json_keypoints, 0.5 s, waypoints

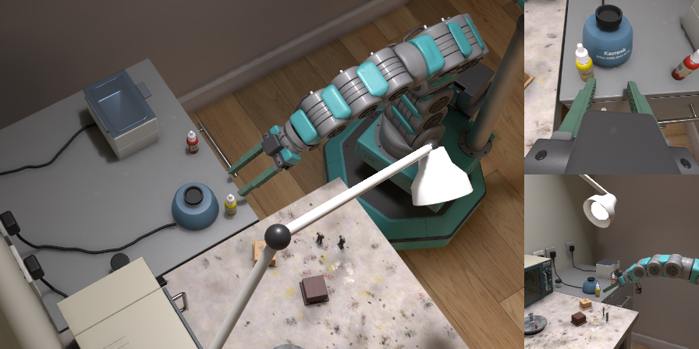R 616 -109 798, 71 -35 -61, -45 -90 -1, 44. Camera 1243 450 2403, -37 -29 -88, -65 76 2
{"arm": {"points": [530.7, -67.3, 871.6, 630.1, -80.3, 798.1, 601.3, -138.0, 797.8]}}

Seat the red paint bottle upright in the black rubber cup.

{"arm": {"points": [477.0, -188.4, 874.3, 576.5, -197.2, 800.4, 550.6, -256.2, 800.6]}}
